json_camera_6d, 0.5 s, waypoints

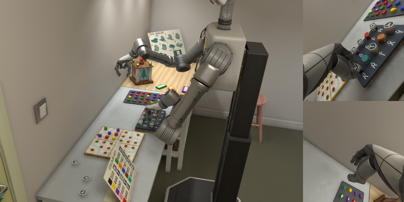R -189 -179 1886, -5 88 47, -98 -13 14, 39, tips 14 23 134, 25 78 135, 7 78 136, -11 44 71. L 3 127 1728, -13 91 38, 86 29 -42, 24, tips 15 -28 134, 26 -69 136, 7 -68 136, -11 -47 60. Base. Camera 990, 4 -88 -47
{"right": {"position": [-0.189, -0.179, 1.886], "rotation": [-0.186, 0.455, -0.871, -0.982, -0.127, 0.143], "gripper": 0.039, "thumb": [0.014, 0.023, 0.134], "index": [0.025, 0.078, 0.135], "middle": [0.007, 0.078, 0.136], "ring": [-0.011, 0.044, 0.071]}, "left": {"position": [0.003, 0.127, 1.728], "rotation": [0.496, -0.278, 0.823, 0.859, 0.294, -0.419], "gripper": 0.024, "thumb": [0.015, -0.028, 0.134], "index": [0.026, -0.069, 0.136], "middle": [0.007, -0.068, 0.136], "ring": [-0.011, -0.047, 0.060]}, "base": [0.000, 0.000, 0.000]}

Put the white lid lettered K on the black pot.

{"right": {"position": [-0.189, -0.179, 1.886], "rotation": [-0.186, 0.455, -0.871, -0.982, -0.126, 0.143], "gripper": 0.039, "thumb": [0.014, 0.023, 0.134], "index": [0.025, 0.078, 0.135], "middle": [0.007, 0.079, 0.136], "ring": [-0.011, 0.044, 0.071]}, "left": {"position": [0.003, 0.128, 1.729], "rotation": [0.503, -0.275, 0.819, 0.855, 0.297, -0.425], "gripper": 0.034, "thumb": [0.014, -0.023, 0.134], "index": [0.026, -0.076, 0.136], "middle": [0.007, -0.075, 0.136], "ring": [-0.011, -0.046, 0.060]}, "base": [0.000, 0.000, 0.000]}
